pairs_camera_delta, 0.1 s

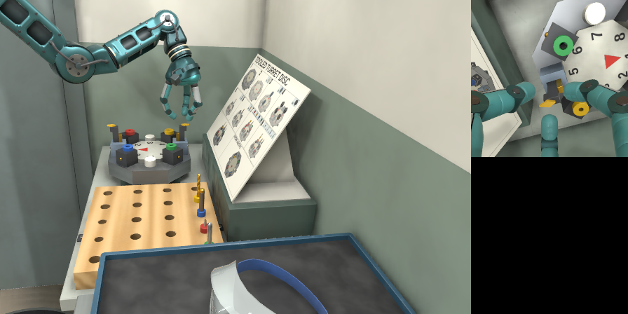R -153 -125 1064, -9 90 43, -81 -32 50, 34, tips 0 -25 153, 22 13 152, -22 13 152. Base. Camera 1387, 6 -91 -42

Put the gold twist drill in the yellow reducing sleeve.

position x=+29 y=+26 z=-51 rotation rx=+0.2 ry=+0.8 rz=+0.8 grip=+1 thumb thumb_x=+0 thumb_y=+0 thumb_z=+0 index index_x=+0 index_y=+0 index_z=+0 middle middle_x=+0 middle_y=+0 middle_z=+0 | base forward=+0 left=+0 turn_left=+0.0
